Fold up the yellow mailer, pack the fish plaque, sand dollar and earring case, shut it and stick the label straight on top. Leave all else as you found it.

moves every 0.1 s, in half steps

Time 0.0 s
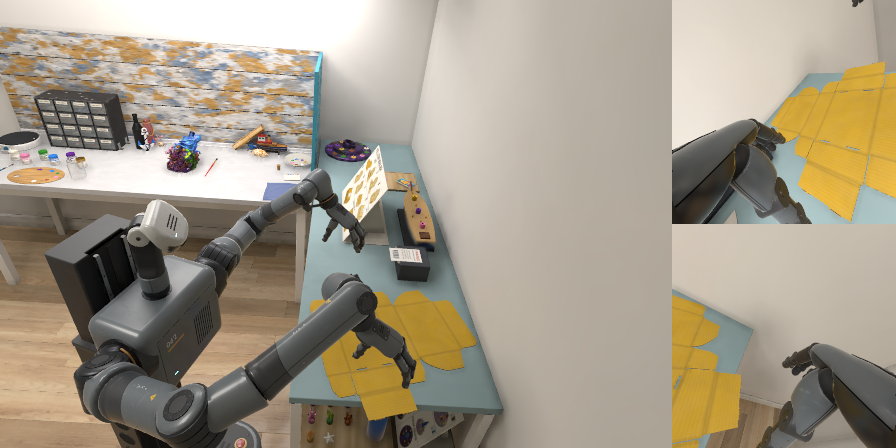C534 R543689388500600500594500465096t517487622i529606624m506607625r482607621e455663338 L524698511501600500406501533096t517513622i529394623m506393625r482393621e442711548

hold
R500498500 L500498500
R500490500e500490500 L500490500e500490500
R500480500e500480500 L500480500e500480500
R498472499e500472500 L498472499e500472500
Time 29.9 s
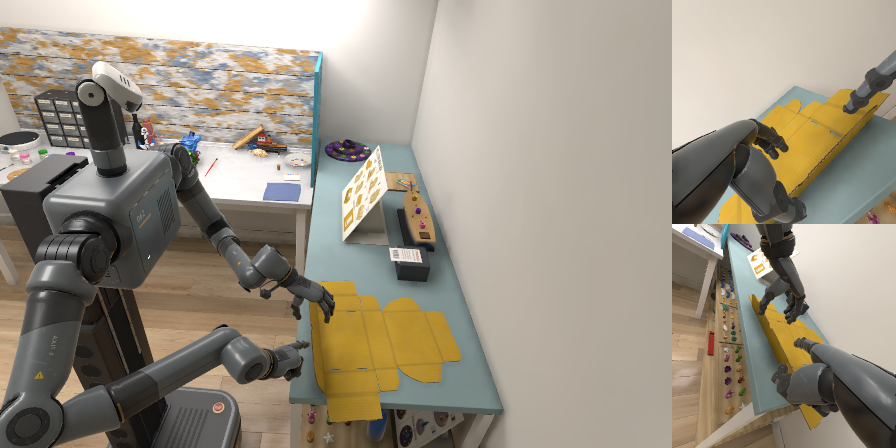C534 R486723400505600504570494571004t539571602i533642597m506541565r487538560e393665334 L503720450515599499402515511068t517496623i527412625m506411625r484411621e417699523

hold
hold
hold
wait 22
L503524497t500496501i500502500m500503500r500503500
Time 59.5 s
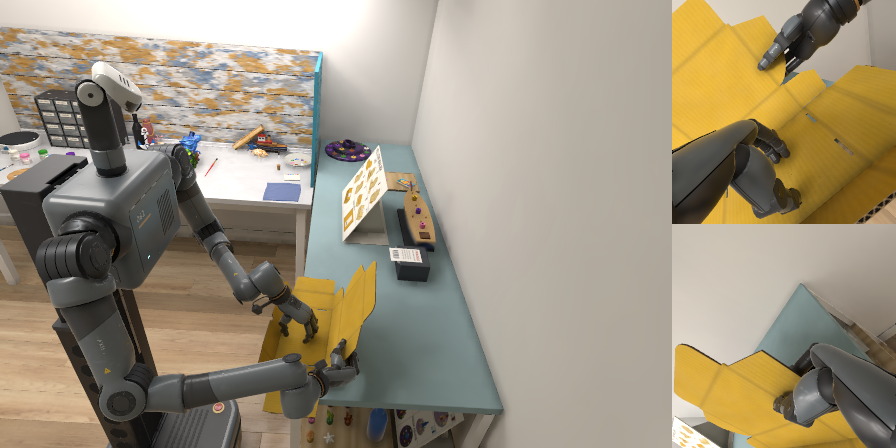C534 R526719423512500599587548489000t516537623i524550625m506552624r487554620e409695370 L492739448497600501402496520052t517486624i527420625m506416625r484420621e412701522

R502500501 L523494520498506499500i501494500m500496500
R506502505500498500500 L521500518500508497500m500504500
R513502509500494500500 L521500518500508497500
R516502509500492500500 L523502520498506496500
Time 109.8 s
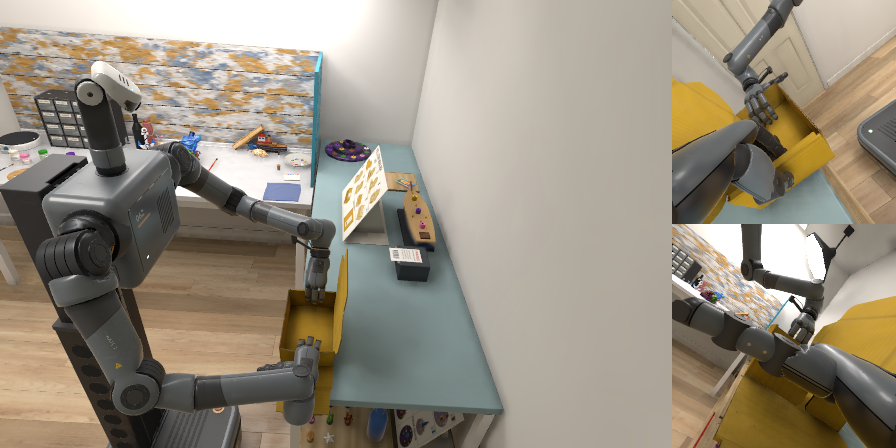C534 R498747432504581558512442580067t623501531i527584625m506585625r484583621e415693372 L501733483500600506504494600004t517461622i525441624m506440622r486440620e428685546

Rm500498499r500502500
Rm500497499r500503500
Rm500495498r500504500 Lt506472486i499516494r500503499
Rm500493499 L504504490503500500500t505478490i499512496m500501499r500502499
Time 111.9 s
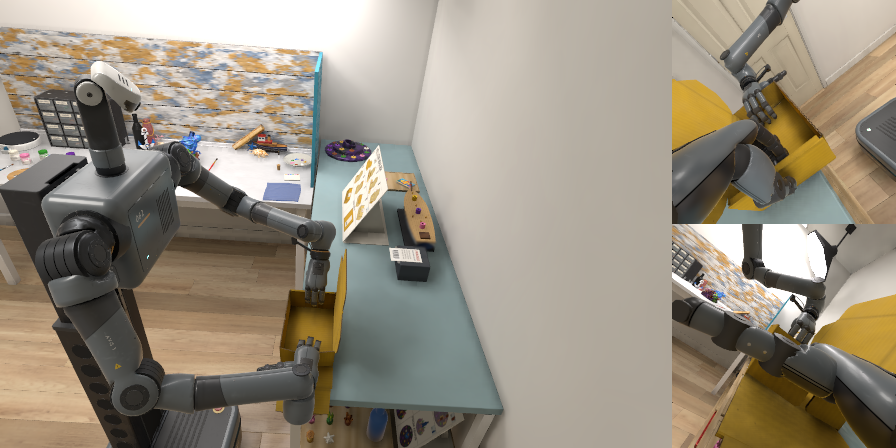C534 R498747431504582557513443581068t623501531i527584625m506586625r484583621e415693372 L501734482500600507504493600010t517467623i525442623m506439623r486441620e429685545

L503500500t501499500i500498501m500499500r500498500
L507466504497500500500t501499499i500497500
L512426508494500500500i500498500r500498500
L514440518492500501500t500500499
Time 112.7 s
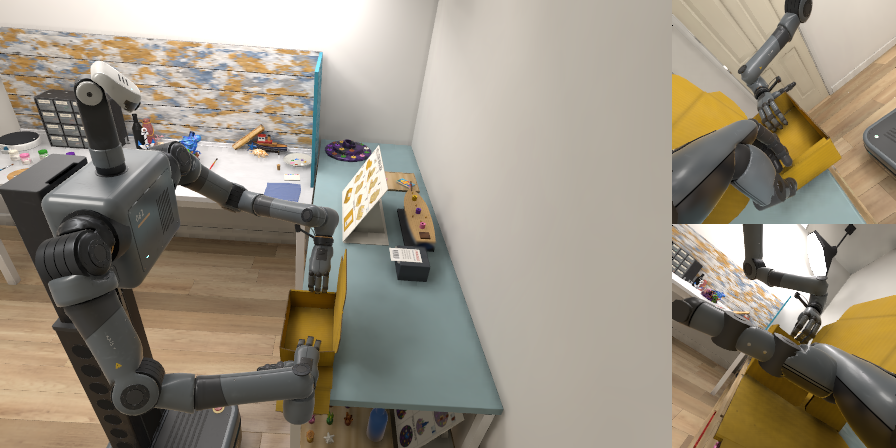C534 R498747432504582557513443581067t623501531i527584625m506585625r484583621e415693372 L504724486500600499504501600016t517470623i525438623m506437623r486435621e429683548

L503522503i500496502
Li500495502m500497501
Li500494502
hold
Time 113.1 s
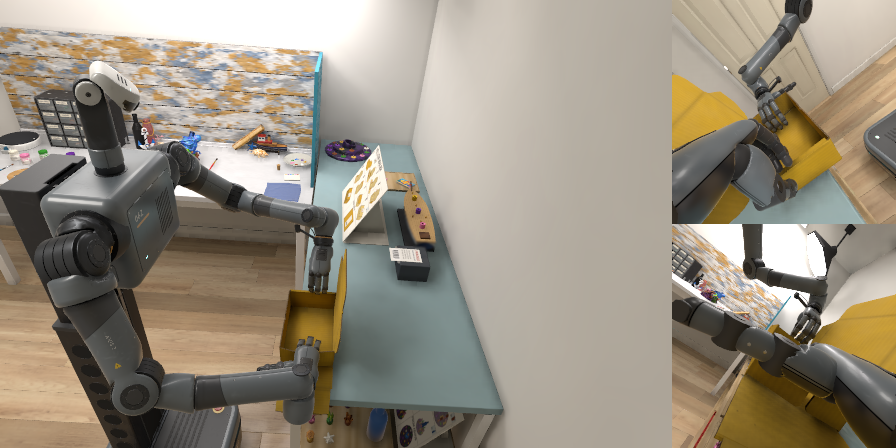C534 R497747432504582557513443581067t623501531i527584625m506585625r484583621e415693372 L504724486500600499504501600017t517471623i525438623m506436624r486435621e429683548

Li501493502m500497501
Lm500497502
Li501492502
hold
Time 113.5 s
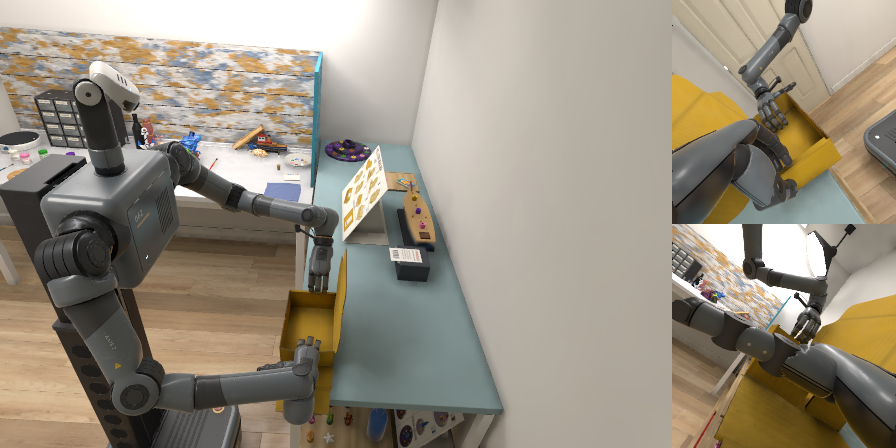C534 R497747432504582557513443581067t623501531i527584625m506585625r484583621e415693372 L504724486500600499504501600018t517471623i525437624m506435624r486435621e429683548

L503522503i501492503m500497502
L503526503i501491503
L503530503m500497502
hold
Li501490502
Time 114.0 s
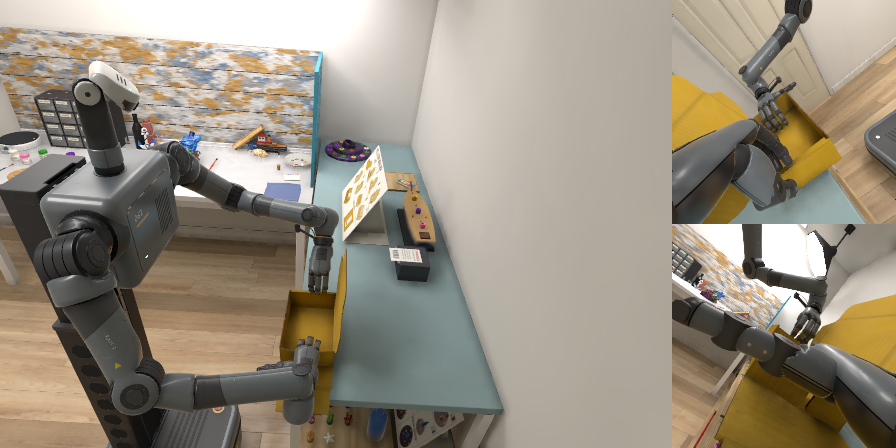C534 R497747432504582557513443581067t623501531i527584625m506585625r484583621e415693372 L504724486501600498505502600018t517471623i525437624m506435624r486435621e429683548

Li501489502
hold
R494520500 L503522505
R494498500 L505488515507496504500i501488503
R496472502496504505500m500499500r500501500 L507456528510492506500
R493448505492514503500r500502500 L511444542513484509500i500503499
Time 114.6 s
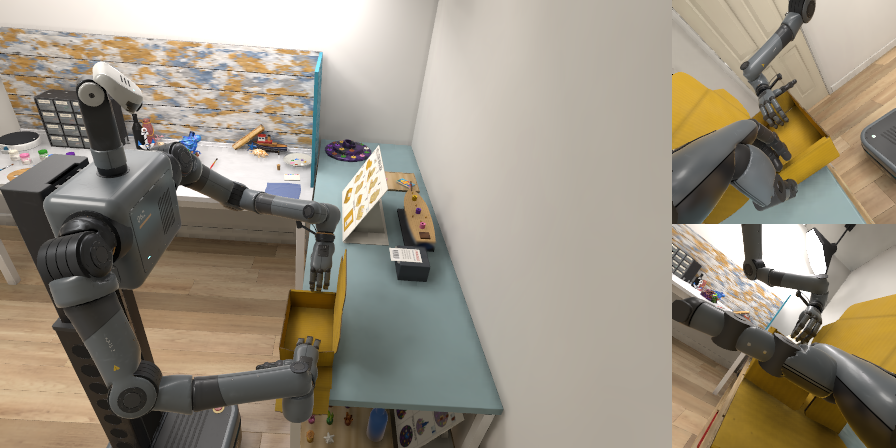C534 R497746432502583556514444582065t623501531i527584625m506580625r484583621e412694370 L504722488499600501503499600025t517471623i526427627m506433626r486435621e429681550

R486438509488522505500m500504500r500501500 L508456552515478513500i499508498m500502499
R479444511485526505500 L508466555517476515500
R484452512483528507500 L511474557519476514500
R487458512483530507500 L516480557519476514500
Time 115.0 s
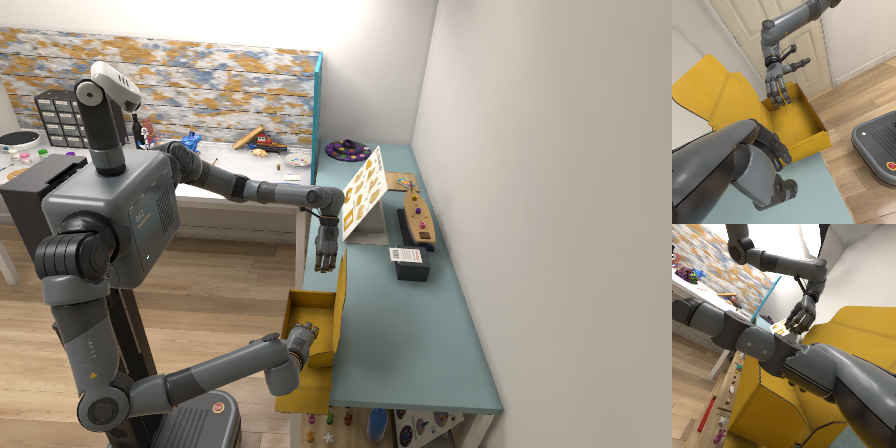C534 R494733434508589545533455583067t623501531i527584625m506584625r484584621e401693363 L506712502487598513485485598021t517471623i525434625m506434625r486435621e432675554

R485462514483530507500 L518480556517476515500i500501500
R484462515485530508500 L514478557517476515500
R485464517485530508500 L512476559518478513500
R487470518485530508500 L514478557519478514500
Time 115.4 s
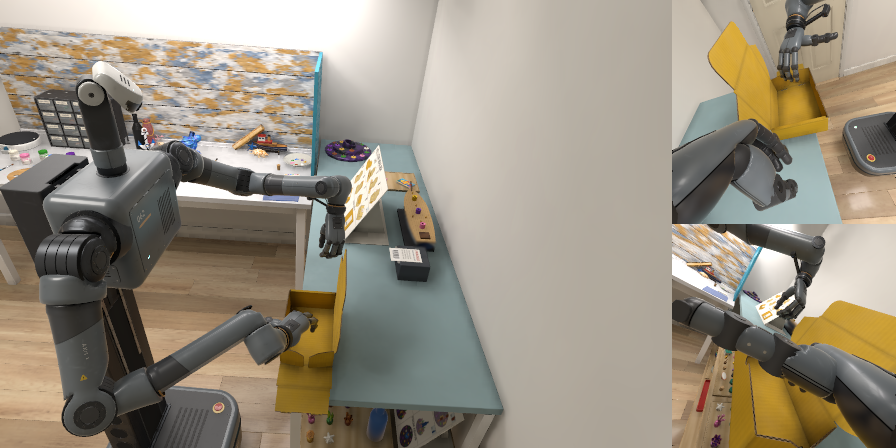C534 R491725436511594531554468578066t623501531i527584625m506584625r484584621e395694362 L510707515473594522470470591020t517471623i525434625m506434625r486435621e435670556

R490474518485530508500 L520480553518478516500
R490478518486532509500 L547486541514486515500
R491482519489532509500 L561490527509494514500
R494486519489532509500 L540494512
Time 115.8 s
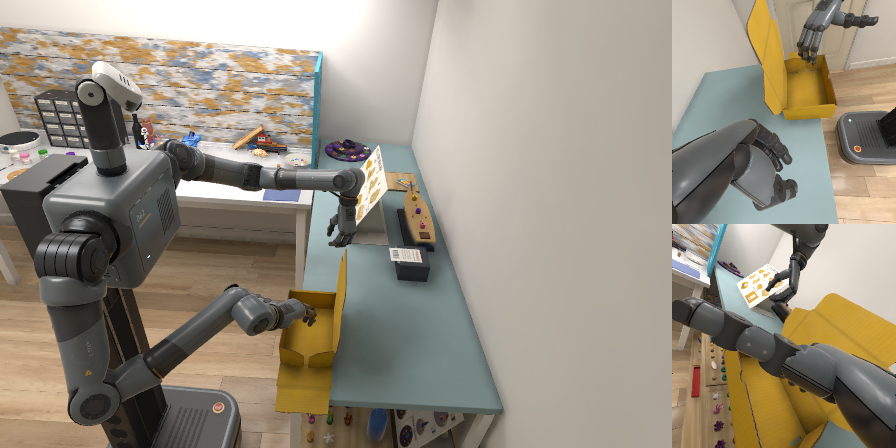C534 R488719440511598519573479565067t623501531i527584625m506584625r484584621e392699370 L518703524460587528464457583020t517471623i525435625m506434625r486435621e445663552

R494486519488532511500
R492486522488532511500 L498502499
R490486523489532509500
R493488523489532509500
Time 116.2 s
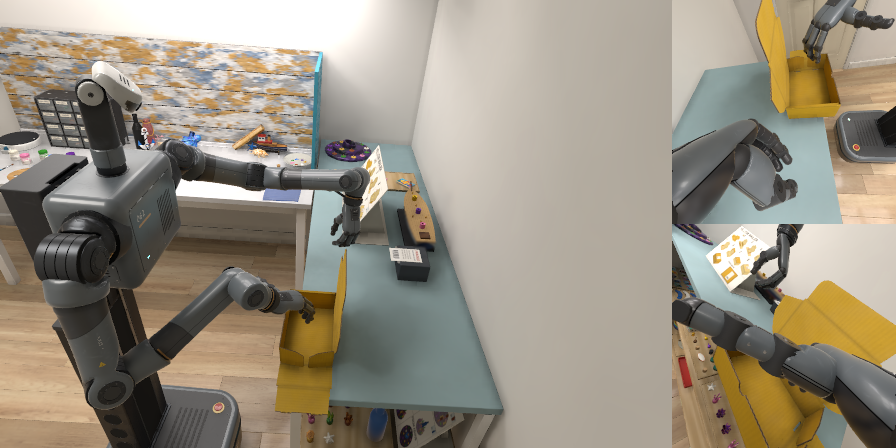C534 R487716445506599509588490546066t623501531i527584625m506584625r484584621e393702381 L519703525459587528464456583020t517471623i525435625m506434625r486435621e447662550

R497490521489530509500
R497490521488530511500e533500532
R493492520491528511500e541496517
R495494512495516506500e526496507
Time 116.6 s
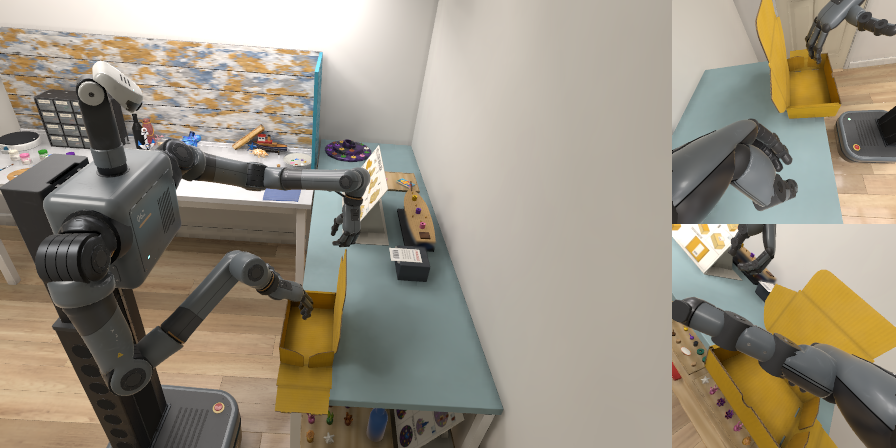C534 R486714449500600501597500525067t623501531i527584625m506584625r484584621e400703389 L520703525459587528464456583020t517471623i525435625m506434625r486435621e447662550

hold
hold
hold
hold
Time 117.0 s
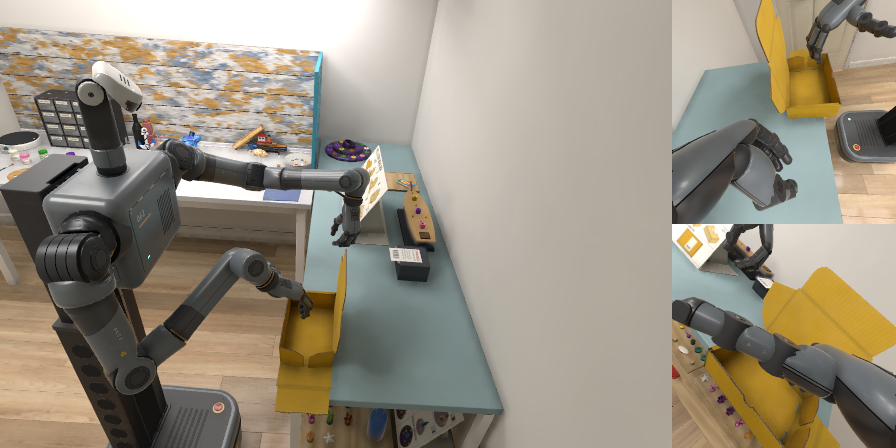C534 R485714449499600500597501523067t623501531i527584625m506584625r484584621e401702389 L519703524459587528464456583020t517471623i525435625m506434625r486435621e447662550

hold
L497498500
hold
hold
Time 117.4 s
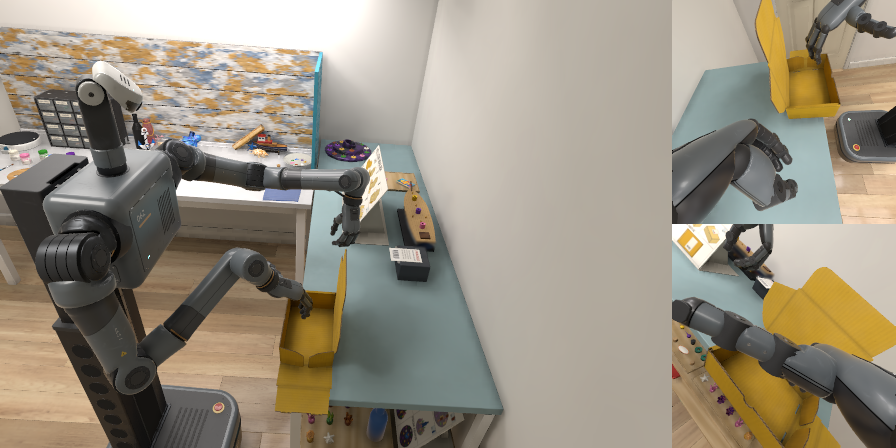C534 R485714449499600500597501523067t623501531i527584625m506584625r484584621e401702389 L519703524459587528464456583020t517471623i525435625m506434625r486435621e447662551

hold
Lt509494501i501491500m500508500r501509500
Lt516477494i501487501m500514493r501514495
Lt515468485i501484501m500514493r501514494
Lt512468481i501484500m500513492r501513493
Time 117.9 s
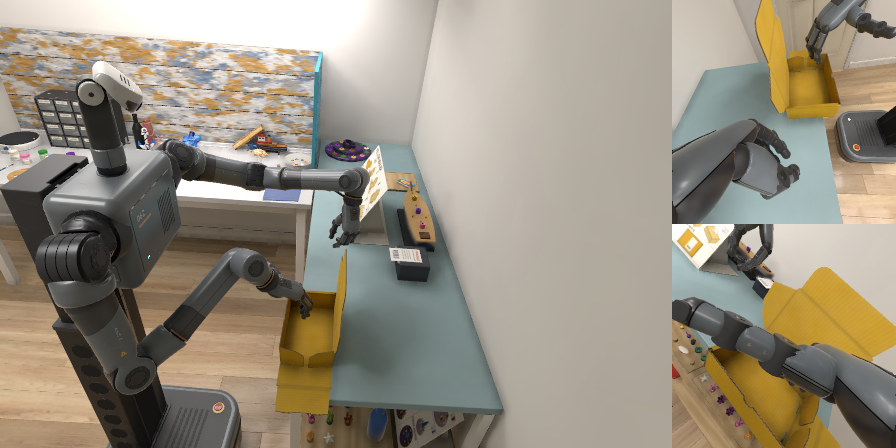C534 R485714449499600500597501523067t623501531i527584625m506584625r484584621e401702389 L519703525459587528464456583000t531451618i526422626m506447619r487448617e447662551

Lt508479485i502484499m500512491r501513492
Li502484498m500512491r501512492
Li502484497m500511490r501511491
Li502485496m500510490r501510490
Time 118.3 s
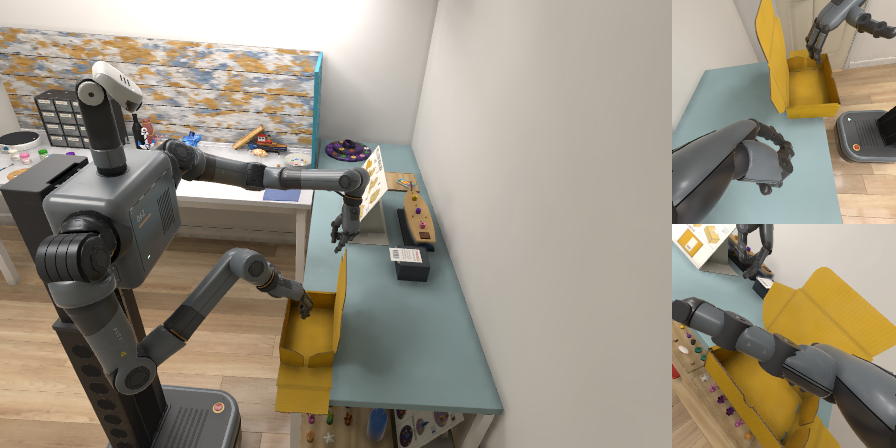C534 R485714449499600500597501523067t623501531i527584625m506584625r484584621e401702389 L519703524459587528464456583000t539430603i528400624m506463608r488463607e447662551

Li502485495m500509489r501510490
Li502485494m500508489r501509489
Li502486493m500505491r500507490
Li501488493m500502493r500504492
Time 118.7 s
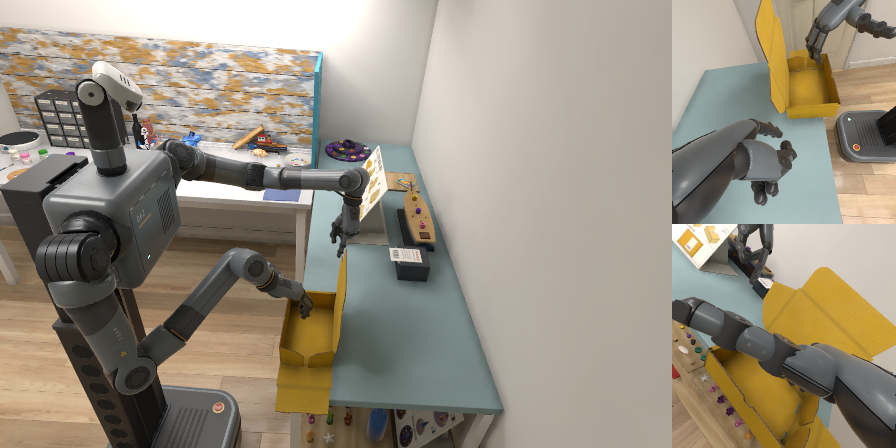C534 R485714449499600500597501523067t623501531i527584625m506584625r484584621e401702389 L519703524459587528464456583000t539430603i531381617m506473594r489475593e447662551

Rt499498509i500502500m500502500r500503500 Li501490493m500500495r500502494
Rt498501520 Li501490492m500500495r500500495
Rt497509524i500502500m500502500r500502500 Lt500499499i501491492m500499495r500500495
Rt495510523 Li501491491m500499495r500499496
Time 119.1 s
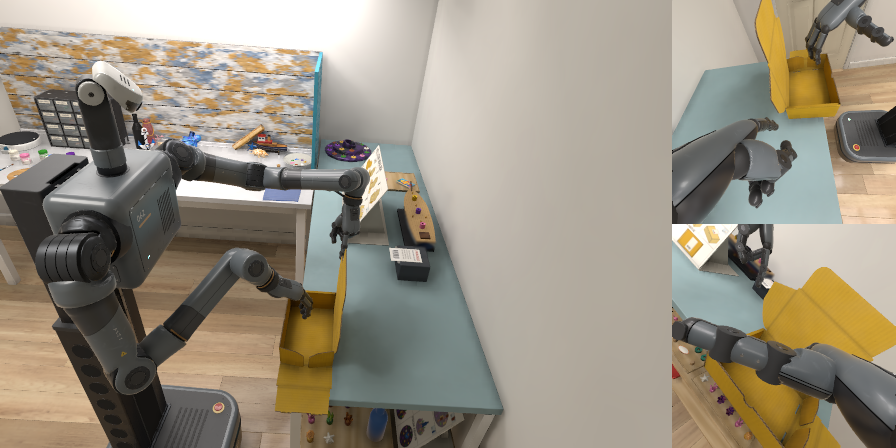C534 R485714449499600500597501523068t622501546i527585625m506585625r484586621e401702389 L519703524459587528464456583000t539430603i532369608m506473588r489477586e447662551

Rt491513523 Li501490490m500499495r500499496
Rt489511520 Lm500499496r500499496
Rt488509518 Lm500499496r500499495
Rt489503515 Lm500498496r500499495
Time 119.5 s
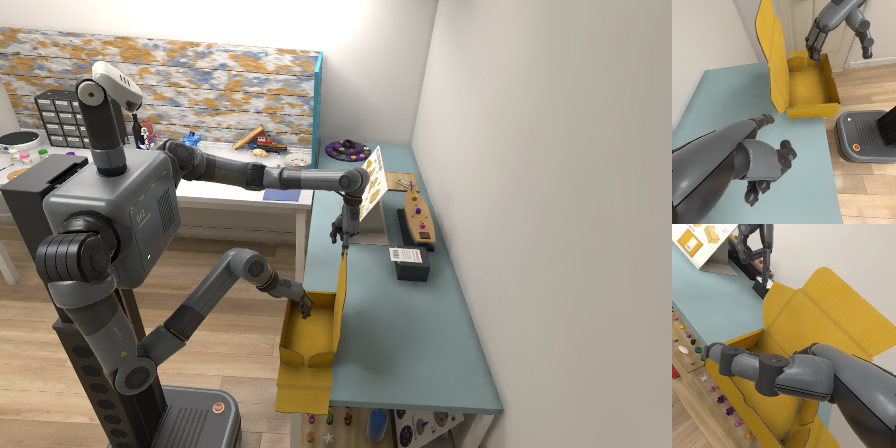C534 R485714449499600500597501523052t610517577i527586625m506586625r484586621e401702389 L519703524459587528464456583000t539429602i533358597m506471581r489476579e447662551

Rt490499513 Lm500498496r500499496
Rt490496512 Lm500498496r500499496
Rt489496511 Lm500498496r500498496
Rt489496510 Lm500498496r500498496
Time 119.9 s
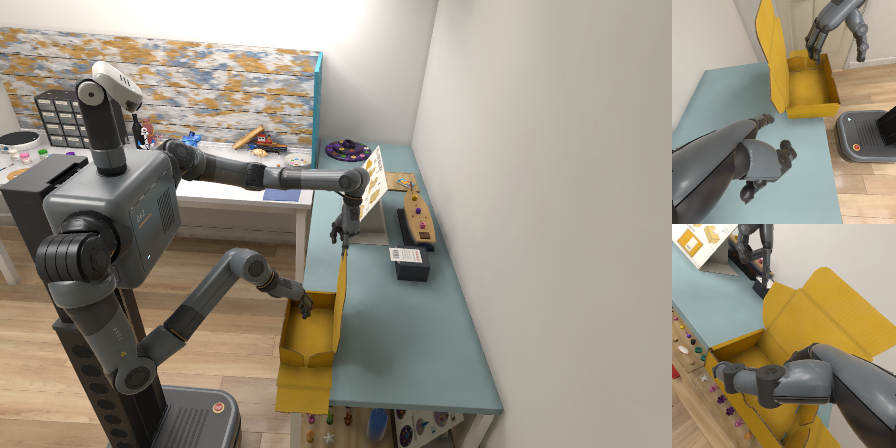C534 R485714449499600500597501523055t596514594i527586625m506586625r484586621e401702389 L519703524459587528464456583000t539429602i533358597m506469575r488474574e447662551

Rt488496510 Lm500498496r500498496
R504502501t488496509 Lm500498496r500498496
R539514510498502499500t487496509e542488486 Lm500497497r500498496
R573532516500504497500t487497508e563482492 Lm500497497r500498497
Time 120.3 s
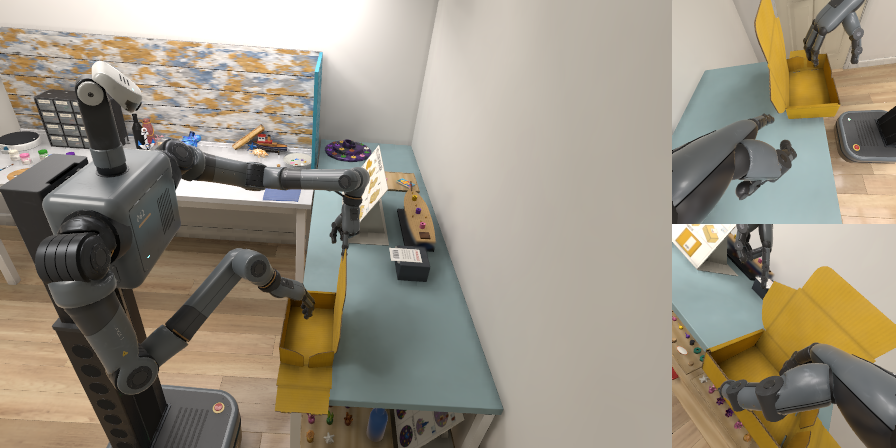C534 R489715450499600500597501523060t580509606i527586625m506586625r484586621e405701388 L519702524460587528464456583001t539429602i533358597m506466570r488471568e447662551

R576560513t486498508e544488504 Lm500497497r500497497
R559582512501504498500t486498507e524492500 Lm500497497r500497497
R533592508t485498506e508496494 Lm500497497r500497497
R514594502t485499506 Lm500497497r500497497
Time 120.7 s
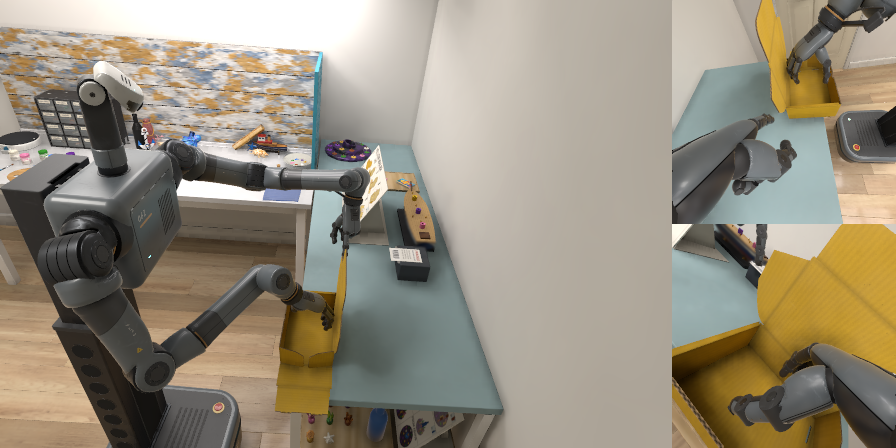C534 R502731453500600500598500520063t562506616i527586625m506586625r484586621e412699388 L519703525459587528464456583003t539429602i533358597m506461566r488467564e447662551

R503576500t485499505 Lr500497497
R500552500t485500504 L500502494r500497497
R499528502501500498500t484500503 L505514476r500497497
R497514500t484500502 L507526456500502500500
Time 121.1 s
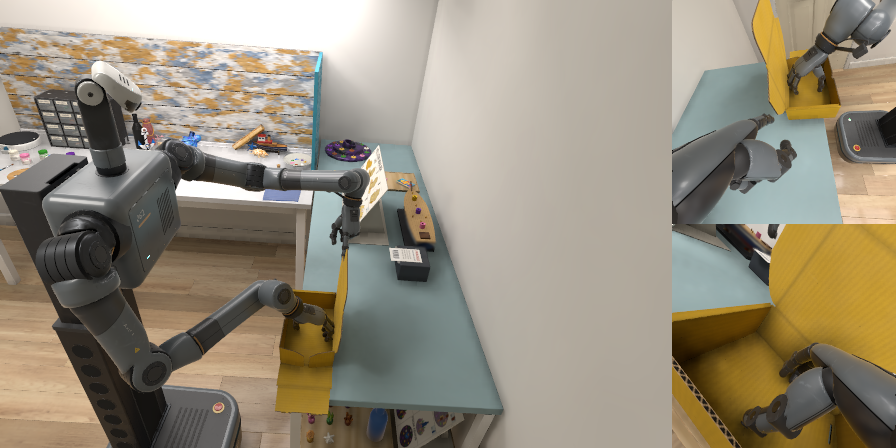C534 R503742453502600500598498520063t545505622i527586625m506585624r484586621e410700388 L519703523460587528464456583004t539429602i533358597m506460564r487464560e447663549

Rt484500502m500503501 L497530455
Rt484500502 L483526464
Rt484502501m500504501 L468516482500498497500
Rt484503501m500505502 L457508497501494496500i500499499
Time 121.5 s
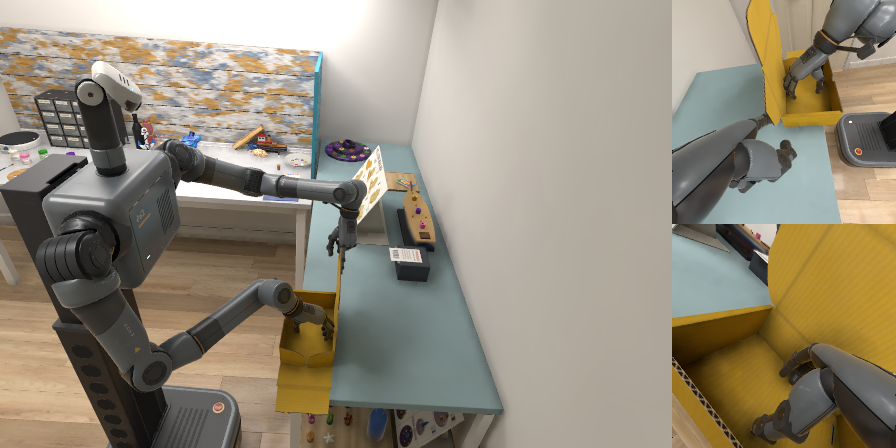C534 R502742453501600501598499520065t528504624i527586625m506586624r484586621e410700389 L516709515461587529464457583004t539429602i533358597m506460564r487462559e444667549

Rt484505500 L454504497500492494500
Rt485507499m500505501 L455504490499492492500i500500499
R501516493 L458506482501492490500i500499498
L460506476501492490500i500500499
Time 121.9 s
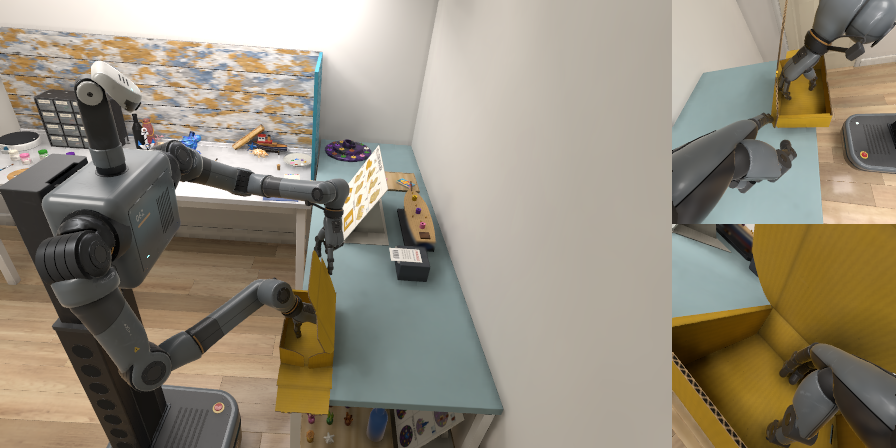C534 R502742453501600501598498520061t513508623i527586625m506586625r484586621e410700389 L507710514464590526457459580004t539429602i533357596m506460564r487462559e434671556

L462506467501490487500i500501500
L466508460500486484500i500502503
L470510450500480484500i500503505
L475510441499474486500i499504506
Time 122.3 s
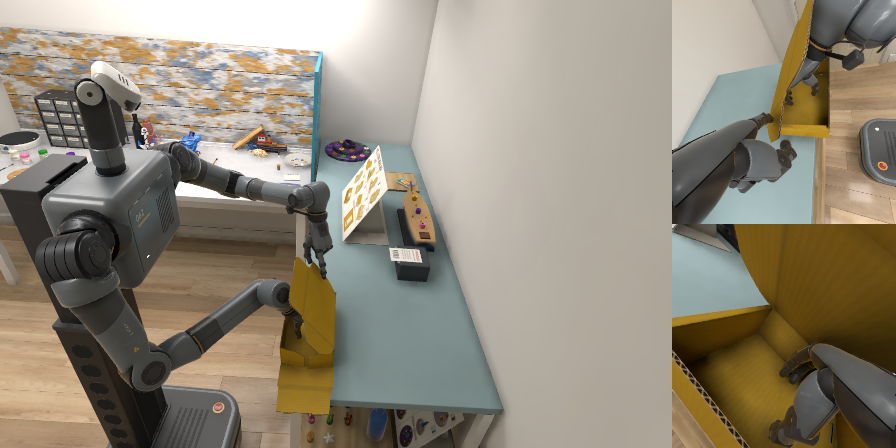C534 R502742453502600500598498520060t510510623i527586625m506587625r484586621e410700389 L499711506473593523443465575004t539429602i533357596m506460564r487462559e424676559

L483512435499470489500
L493514435499470492500
L506516441498470490500i500501501m500500501
L519516451498470490500i500497495
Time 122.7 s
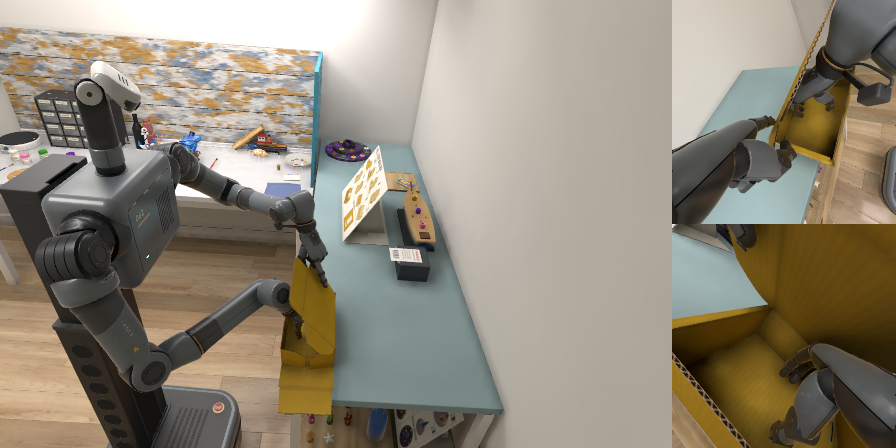C534 R502742453502600500598498520060t509510623i527586625m506588625r484586621e410700388 L496712493478596515424473559002t539429602i533360600m506460564r487462559e421682555

L532512464498480493500i500497496m500500502
L534508482500492497500
L505504510502508504500t499500498m500500503
L475500531505524510500t499501499m500500504
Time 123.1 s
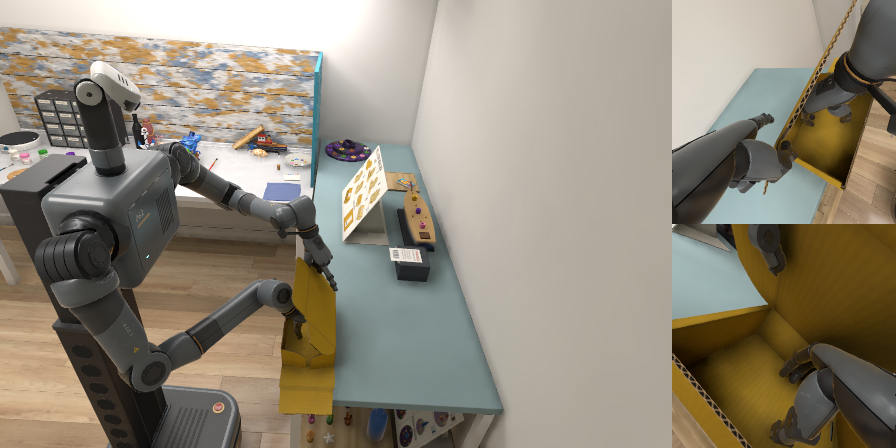C534 R502742453502600501598498520060t508510623i527586625m506588625r484586621e410700388 L499713488480597511418477552005t539430602i533357596m506459565r487462559e423683552

L473496549505530512500t499504500m500501503
L488494556502530513500t499500498m500501501
L506490563501530514500t500498498m500501498
L519484572501530514500t500497499m500500495
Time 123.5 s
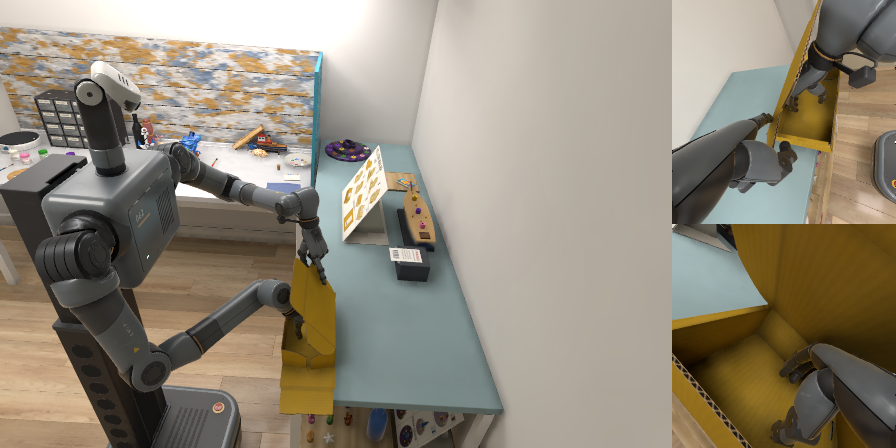C534 R502742453502600500598498520060t508511623i527586625m506588625r484586621e410700388 L496711500475595519434469568006t538431600i533356595m506460567r487462559e422677559

L527480582500528516500i500502503m500499494e522470514
L528478580500524516500i500504505m500499499
L520486550501516511500i499505506
L510494516502506504500i499505506
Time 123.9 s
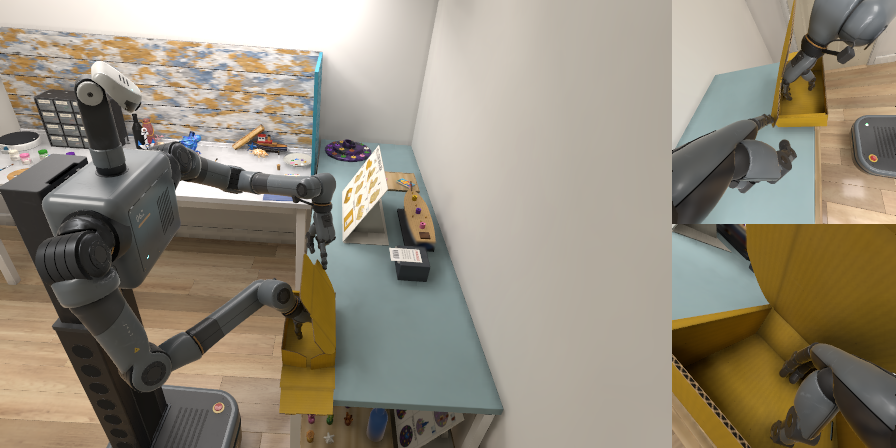C534 R502742453502600500598498520060t508510623i527586625m506588625r484586621e410700388 L501707516469592524450463578004t538429600i533358598m506459563r487462559e427672561

L503500500t500500501i500503503
Li500499498m500500501
Li501496494
L503500503i501496494
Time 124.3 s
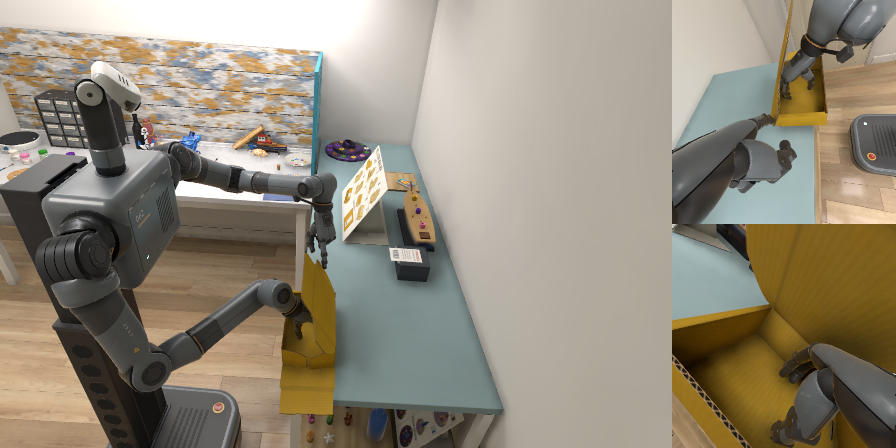C534 R502742453502600500598498520060t508510623i527586625m506588625r484586621e410700388 L501707516469592524450463578004t538429601i533358597m506459564r487462559e427672561

L510494519i501495493
L519486536i500497497
L532484539500502506500i500502503
R498514496499498502500 L546486535499506510500i499504506
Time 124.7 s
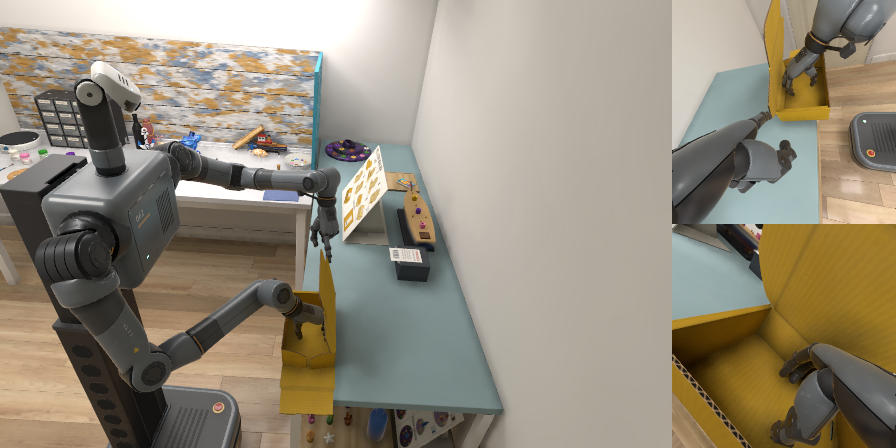C534 R502742453502600500598498520060t508511623i527586625m506589625r484586621e410700388 L504704522468591525451462578006t538429601i534354592m506459564r487462559e429669562

R494502492499484502500 L565490523498510517500i499505506
R488488489500470500500 L571496509500512521500i500502503
R489484491502464501500t510495501m500493499 L547498501501510514500
R490486494502462501500t509495501m500494499 Li500500499
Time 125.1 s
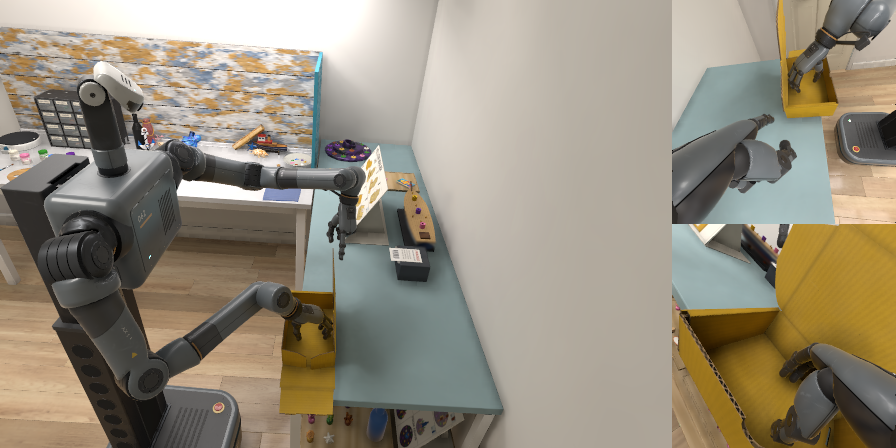C534 R501740451501600500593499538060t511511623i527586625m506589625r484586621e410698382 L517703525458587527463456582004t538429601i533357597m506459565r487462559e444663553

R488488495500462500500m500497499 L497498500
R490492496500464500500
R495496496500464500500m500501500
R500500494500464500500
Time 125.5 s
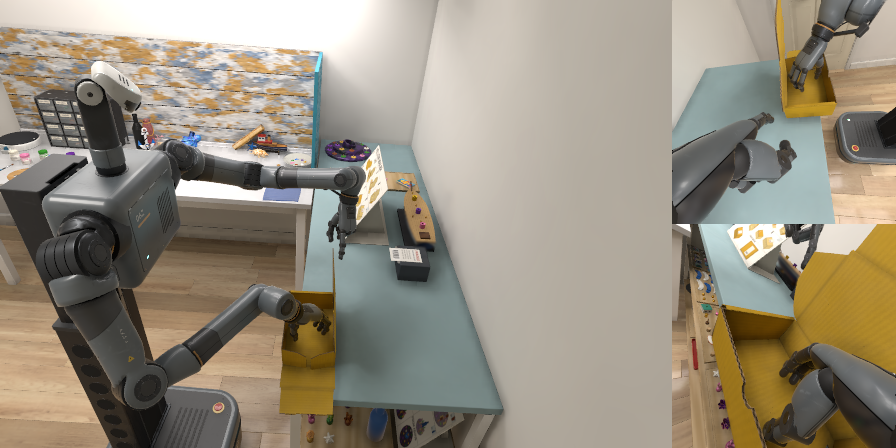C534 R499738450501600500578499562062t517507624i527586625m506586624r484586621e414694374 L516702526459587528463456582004t538429601i533358596m506459565r487462559e444663553

R502500494502464501500
R500500494502464501500
R500498494500464500500
R501498496500464500500
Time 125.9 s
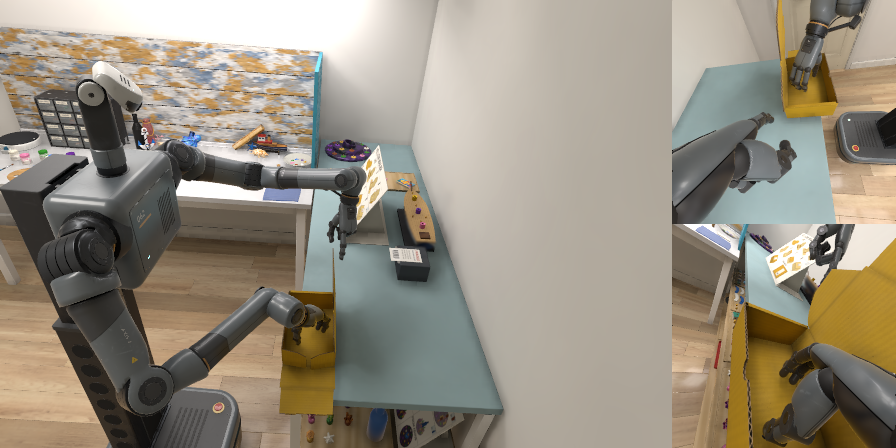C534 R499738449501600501558499581062t517507624i527586625m506586624r484586621e420689368 L517702525459587528463456582004t538429601i533358596m506459565r487462559e444663553

R504500495502464501500
R507502495502464501500
R508502497500464500500
R507502498500464500500
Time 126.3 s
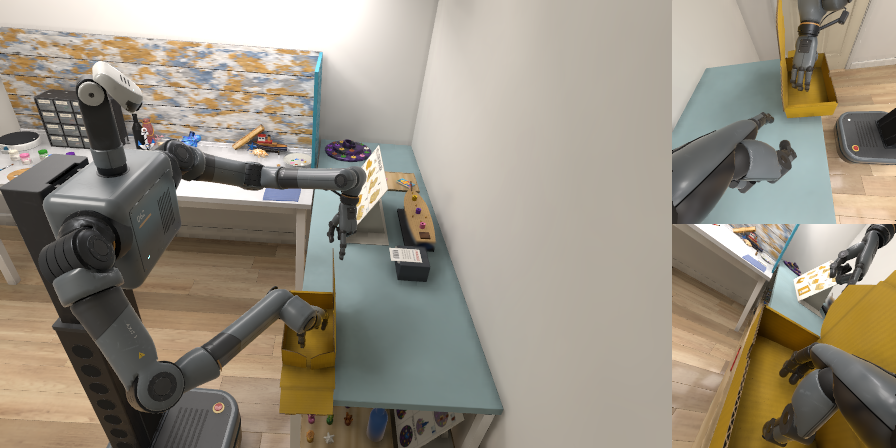C534 R500738448501600501533499594062t517507624i527586625m506586624r484586621e427683366 L517702525459587528463456582004t538429601i533358596m506459565r487462559e444663553

R507504498500464500500
R508508499500466500500
R507520501500474500500
R506530500500482500500
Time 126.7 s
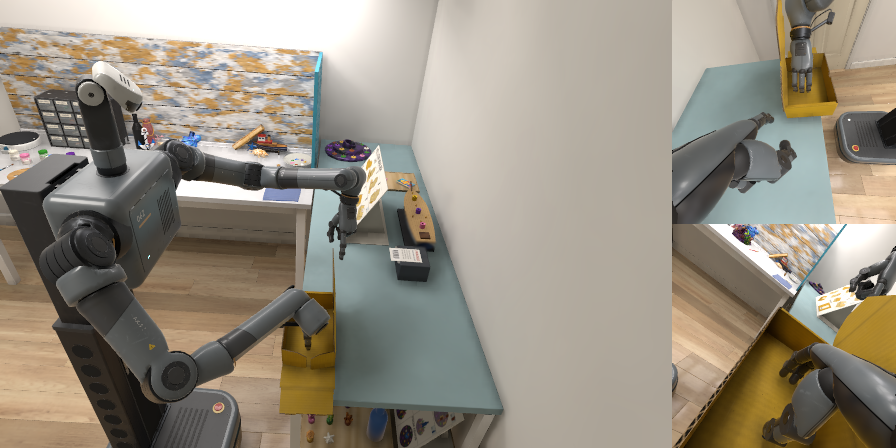C534 R502741448501600501510499600062t517507624i527586625m506586624r484586621e434679369 L517702525459587528463456582004t538429601i533358596m506459565r487462559e444663553

R503520500
Rt497502500
R501516496t495504500
R502516494502500501500t494506500
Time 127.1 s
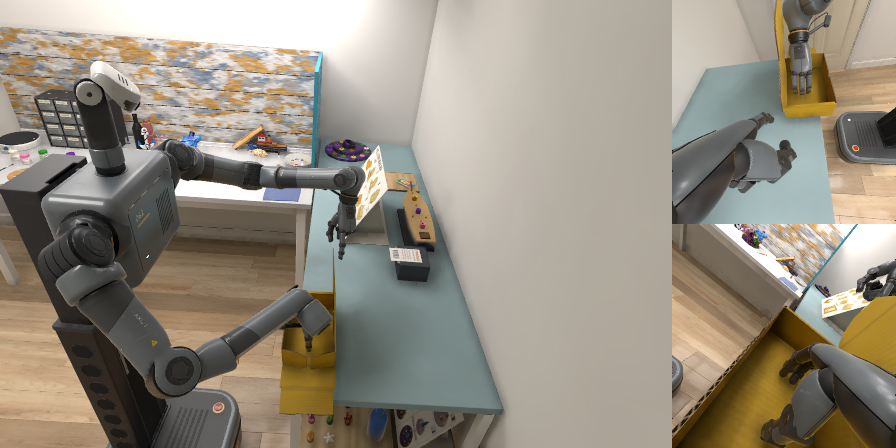C534 R502742449501600500506500600064t518505624i527586625m506586624r484586621e435679370 L516702525459587528462456582004t538429601i533358596m506459565r487462559e444663553

Rt493507499
R503516497t492508499
R503516497t492508499m500499501
Rt496507500m500498501 L506502500
